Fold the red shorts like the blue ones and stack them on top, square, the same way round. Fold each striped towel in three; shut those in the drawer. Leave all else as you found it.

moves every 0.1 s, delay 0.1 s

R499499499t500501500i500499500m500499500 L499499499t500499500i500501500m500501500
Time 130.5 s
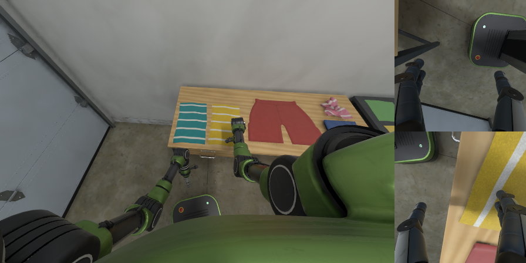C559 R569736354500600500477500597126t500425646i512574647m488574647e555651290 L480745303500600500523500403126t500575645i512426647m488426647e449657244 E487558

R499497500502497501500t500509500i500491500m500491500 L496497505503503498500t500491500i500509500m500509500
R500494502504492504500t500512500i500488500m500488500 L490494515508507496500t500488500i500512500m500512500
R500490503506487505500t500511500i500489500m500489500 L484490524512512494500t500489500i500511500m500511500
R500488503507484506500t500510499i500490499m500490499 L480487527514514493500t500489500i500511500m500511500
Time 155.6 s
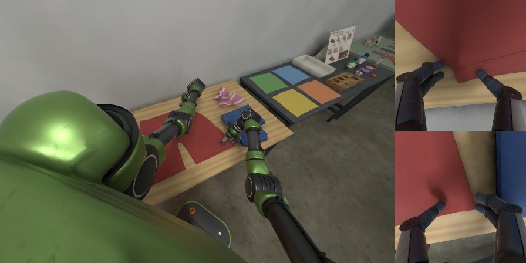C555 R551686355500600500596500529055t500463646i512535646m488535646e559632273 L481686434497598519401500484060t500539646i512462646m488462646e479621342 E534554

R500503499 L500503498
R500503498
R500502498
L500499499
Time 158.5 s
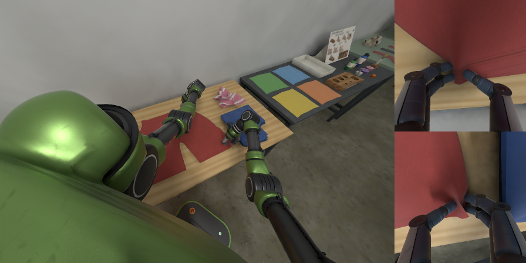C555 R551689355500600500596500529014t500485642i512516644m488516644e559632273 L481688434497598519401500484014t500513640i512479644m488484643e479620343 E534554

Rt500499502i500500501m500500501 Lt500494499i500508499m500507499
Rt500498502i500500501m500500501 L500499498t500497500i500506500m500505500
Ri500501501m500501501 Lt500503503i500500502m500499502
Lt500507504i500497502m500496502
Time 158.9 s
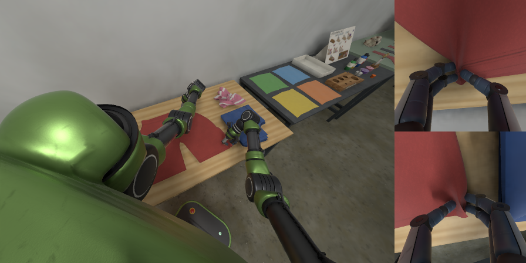C555 R551688355500600500596500529015t500484644i512516645m488516645e559632274 L481688434497598519401500484005t500509640i512485644m488489643e479620343 E534554

Lm500497502
Rt500497501 Lt500503502i500498501
Lt500501501
Rm500501501 Lt500501501i500498501
Rt500498501
Rt500505499i500495499m500495499 Lt500495499i500503500m500505499
Rt500512495i500489496m500489496 Lt500489496i500508498m500509497
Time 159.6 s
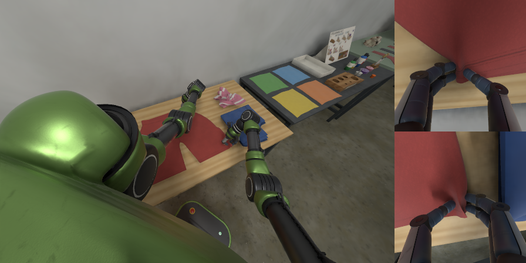C555 R551688355500600500596500529017t500483644i512517646m488517646e559632274 L481688434497598519401500484013t500514644i512484645m488486646e479620343 E534554

Rt500520491i500484494m500483493 Lt500486494i500511497m500512496
Ri500486495 Lt500490496m500509497
Rt500512495i500490497m500491497 Lt500495499i500506499m500505499
Rt500509496i500492497 Lt500499500i500503500m500503499
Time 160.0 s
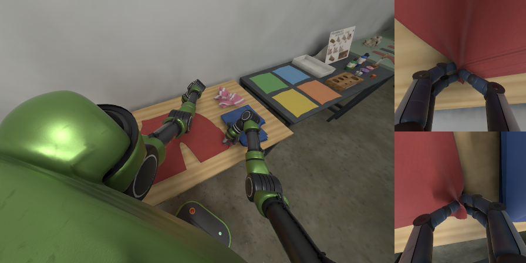C555 R551689355500600500596500529001t500491641i512509643m488509643e559632274 L481688434497598519401500484000t500506641i512488644m488491644e479620343 E534554

Rt500508498i500493498m500493498 Lt500501501i500501500m500502500
Rt500506498i500494498m500494498 Lt500502502i500500501m500501500
Rt500505499i500495499m500495499 Lt500503502i500499501
Rt500503499i500496499m500496499 Lt500503502m500500501
Rt500502500i500497499m500497499
Rt500508497i500493497m500493497 Lt500497499i500503500m500503499
Rt500515493i500487495m500487495 Lt500488495i500509497m500510496
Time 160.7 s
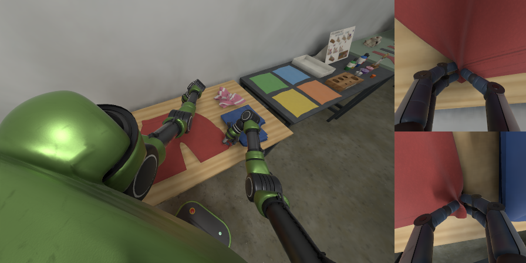C555 R551688355500600500596500529002t500490642i512509645m488509645e559632274 L481688434497598519401500484003t500509644i512488645m488491646e479620343 E534554

Rt500516492i500487494m500487494 Lt500481490i500515494m500516493
Rm500487494 Li500515494m500515493
Ri500487494m500487494 Lt500484491i500515494m500515493
Lm500515493
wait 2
R499492497503501501500 L497492497501500500500
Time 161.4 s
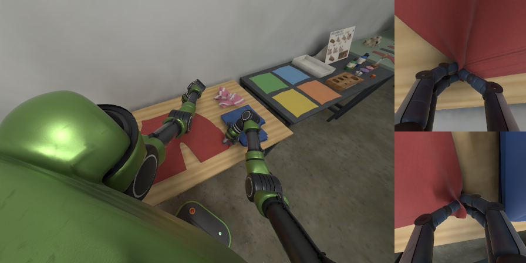C555 R551688355500600500596500529000t500492642i512508644m488508645e559632274 L481688434497598519401500484000t500505642i512491645m488494645e479620343 E534554

R497483496507502502500 L495484495
R494475495509502502500 L492478493502500500500
R493471494510502502500 L492475492502500499500t500486492i500514494
R491471493510502502500 L490475491503499499500
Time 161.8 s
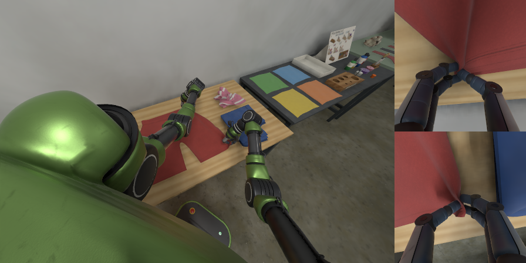C555 R550683354498600507596500527000t500493642i512508644m488507644e559635270 L479684433497598520401500484000t500503642i512491645m488498644e478623340 E534554

R490473493511503503500 L489476492
R489474493511503503500 L488479491502499499500
R488475493511502502500 L488480491502499499500
R487475493509502502500 L487480490503499499500t500488494i500512495m500509496
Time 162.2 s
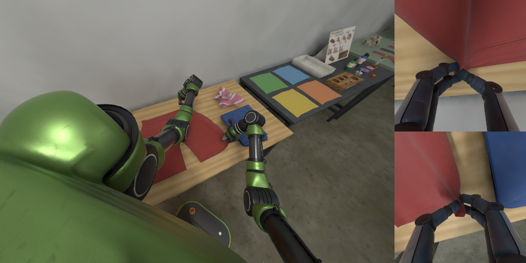C555 R546674353496598520597499524000t500493642i512508644m488507644e558641263 L476676431498597522401502483000t500503642i512491645m488498644e476629337 E534554

R487476493507501501500 L487481490t500494497i500507497m500504498
R491483494t500514493 L490487492502500499500t500497500i500505499m500501500
R495491496 Lt500497499
hold
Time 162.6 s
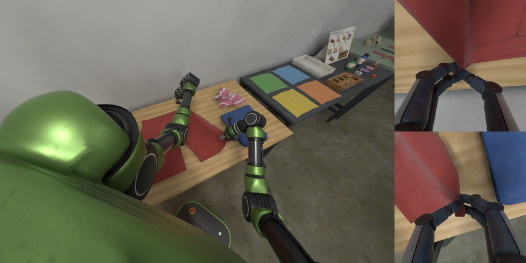C555 R543667352495596527597498523000t500493641i512508644m488507644e557644260 L472671428499597525402504483000t500504642i512490645m488497645e474632334 E534554

Rm500487494 Lt500496498m500504498
L500498499
hold
hold
Li500506498
